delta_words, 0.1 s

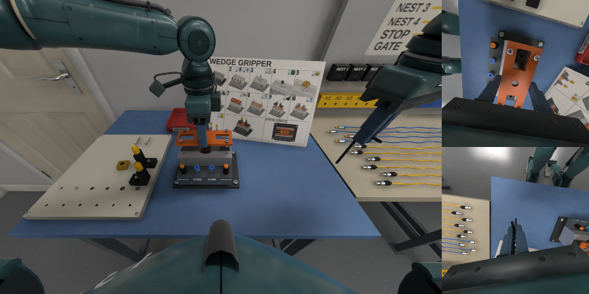R 274 176 219, -1 100 3, -93 0 -36, 4. L -45 246 313, 1 100 0, 0 0 100, 59. Base. Head 0 43. Camera 1245, 0 68 73, 100 0 0

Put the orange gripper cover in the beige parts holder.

R right 0 close 4 L left 5 up 3 away 1 close 10 B500500500
